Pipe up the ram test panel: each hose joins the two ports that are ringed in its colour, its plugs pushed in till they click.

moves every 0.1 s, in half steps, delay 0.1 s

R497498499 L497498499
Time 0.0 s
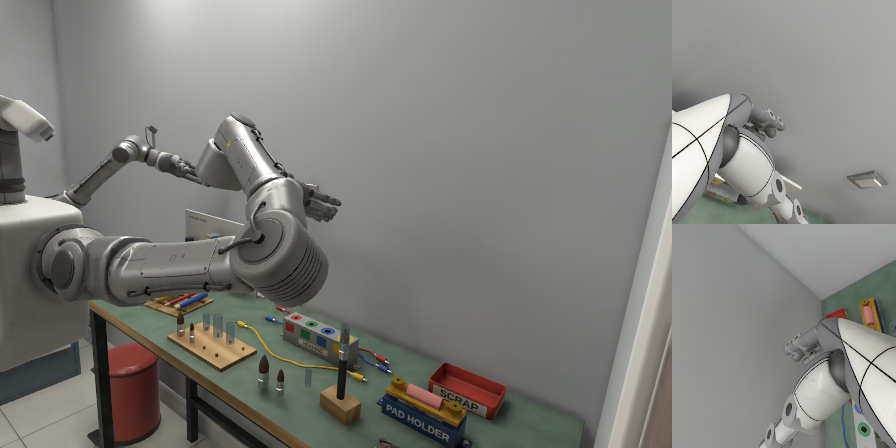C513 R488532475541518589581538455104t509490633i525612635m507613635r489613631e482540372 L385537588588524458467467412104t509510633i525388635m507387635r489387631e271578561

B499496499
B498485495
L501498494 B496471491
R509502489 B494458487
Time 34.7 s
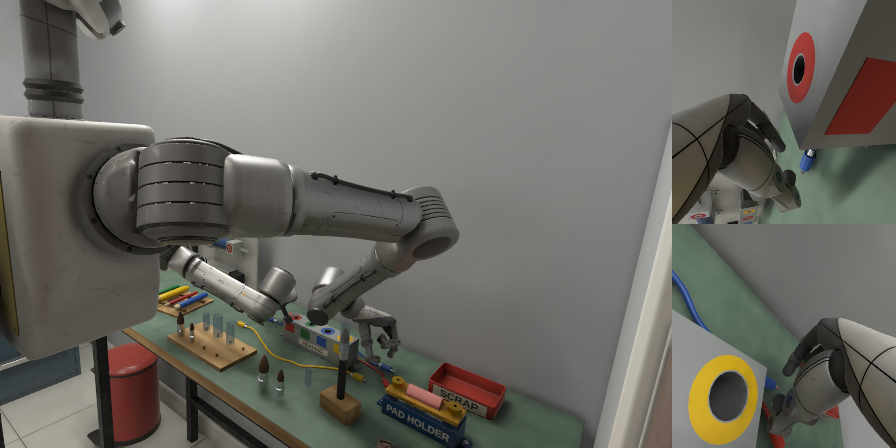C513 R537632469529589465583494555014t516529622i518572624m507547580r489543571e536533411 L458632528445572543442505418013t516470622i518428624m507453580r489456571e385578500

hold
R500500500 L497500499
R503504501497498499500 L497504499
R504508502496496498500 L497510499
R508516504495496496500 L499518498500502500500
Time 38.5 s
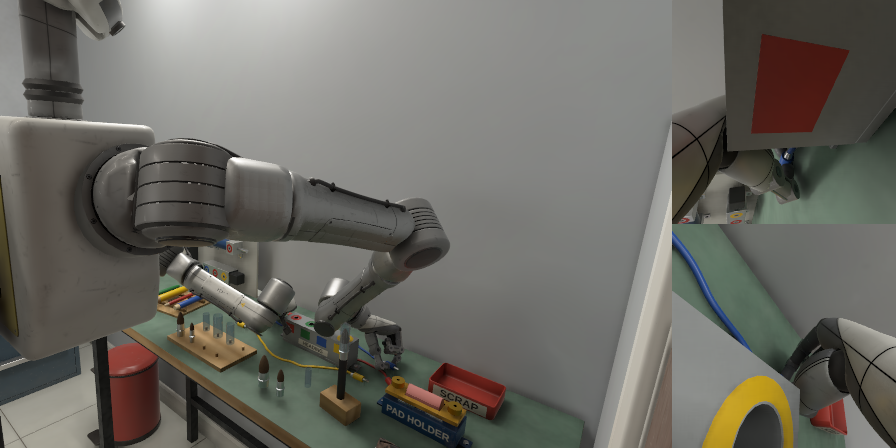C513 R542639472533587462581495558001t518539621i519563624m507548568r489545561e533538414 L458639528446572544442505419001t517463622i519438623m507453569r489454561e385581498

R494438499500494500500t501512496i503486493e510454501 L498438497500506500500t502482492i503516491m500499498r500499498
R490422499500488500500t501511496r499502499 L498422494501510502500t501487495i502511495e493466529
R485410503499480498500t501513496i503485493 L500412493501516502500t501486495i502512495e489458534
R480406506497472499500t501516494i502482490m500500501r500500501 L503408491501522502500t501483494i502515493m500500501e485454536
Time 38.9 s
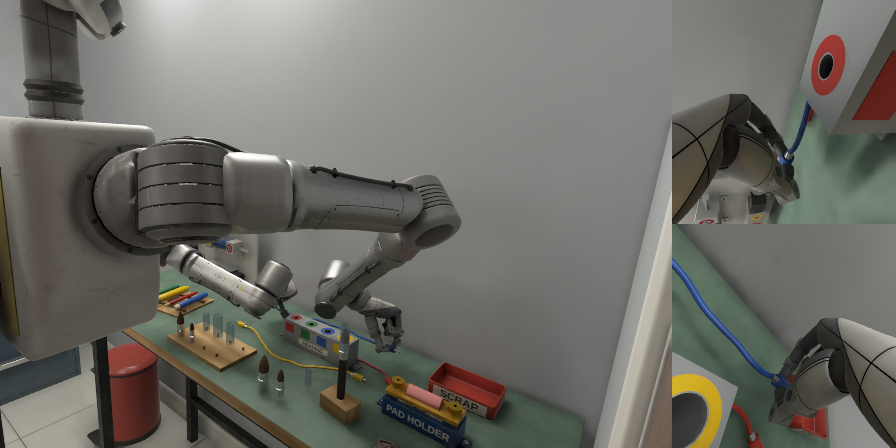C513 R541625473535587465577494563002t518538621i520563624m507549567r489547559e536528412 L458625528448572547437505423002t517463622i520438623m507451566r489453559e383576503

R476404507498466501500t502519493i503479488 L502404489500526500500t502480492i503518490r500500501e481452537
R474404508498464501500t503521491i503477486 L501402487498528501500t502478490i504520488e480450535
R476404507497464499500t503524489i504475483 L501404487499528503500t503475488i505522486e480448532
R476404507497464499500t503527487i506473482 L504406488499528503500t503472486i505524484e482446531
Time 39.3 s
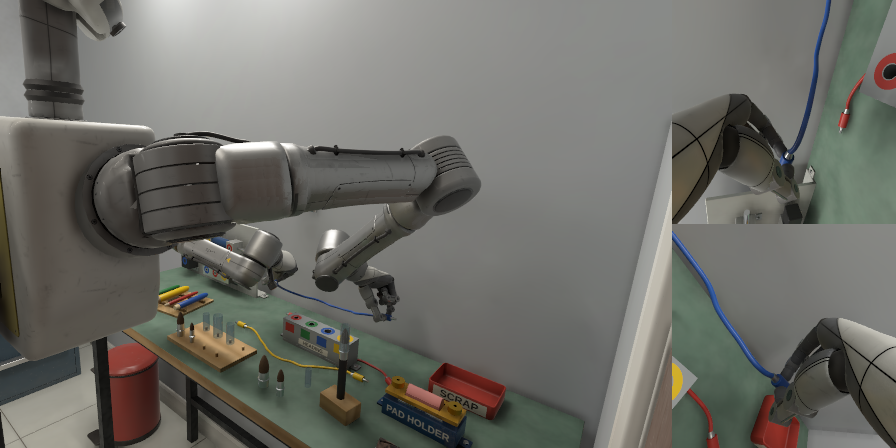C513 R537605475543586474559495581001t518538622i519563624m507549567r489546560e540512407 L459605526458571556423505437002t517463622i519438623m507451567r489453560e378566510

R473416506498462501500t503526487 L504416488498530501500t503473486e480450528
R473432506498462501500t503526488 L502430489500530500500t503473486e477456523
R472450509498462501500t503526488 L502452489501530502500t503473486i505525484e476464518
R471470510498462501500t503526488 L504472488499528503500t503473486e474472515
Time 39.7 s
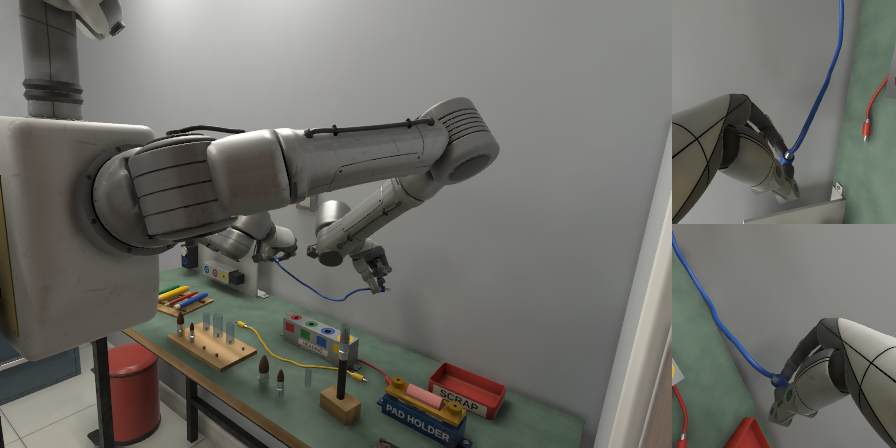C513 R531588477550586486533496594001t518538621i519563624m507549567r489546560e542498399 L461588524471571564410504456002t518462622i520438623m507451567r489453560e373555516

R469486508498462501500t503526488 L503484486498528501500t503473486
R469492508500464500500t503526488 L503490486498530501500t503473486
R468496507500464500500t503526488 L503494486500530500500t503473486
R469494508498462501500t503526488 L504496488500530500500t503473486
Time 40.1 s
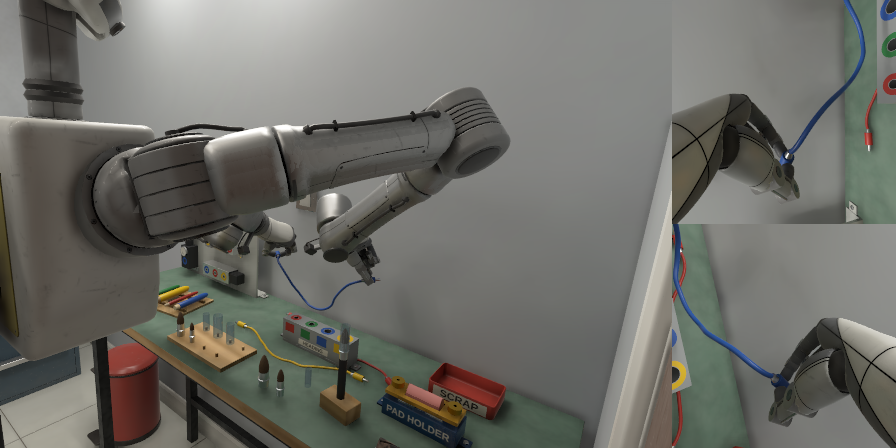C513 R525585480552585499506497600001t518539622i519563624m507549567r489546560e543495395 L462585521485571569403502477002t518463622i519438623m507451567r489453560e367550519

R471494510499462503500t503526488 L502494489498530501500t503473486
R471494510501462502500t503526488 L502492489498530501500t503473486
R469494508500462500500t503526488 L503492486498530501500t503473486
R471494507498462501500t503526488e502492489 L503494486500530500500t503473486
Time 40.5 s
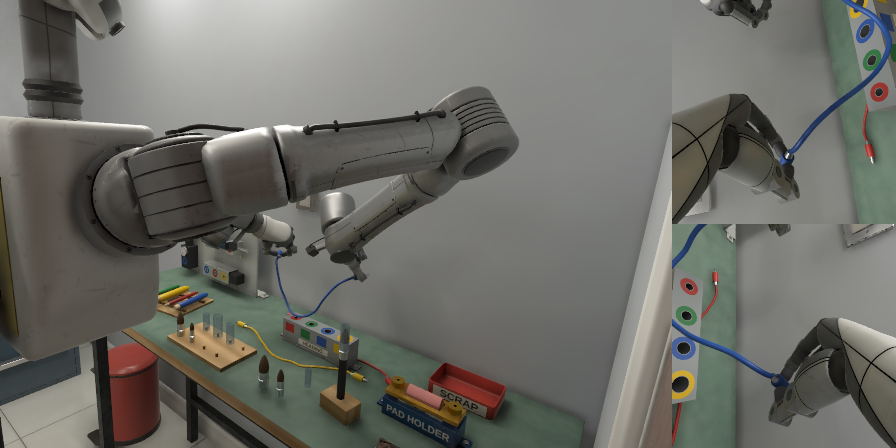C513 R519584483550586513478498597001t518539622i519563624m507549567r489546560e545495391 L464584519500571570400501499002t518463622i519438623m507451567r489453560e360547520

R469494508498462501500t503526488e502492492 L502494489499530498500t503473486
R471494510498462501500t503526488e501494494 L504494488497530499500t503473486i505524485
R471492510499462503500t503526488e499494498 L505492489498530501500t503473486
R472492509499462503500t504526488 L505494489498530501500t503473486
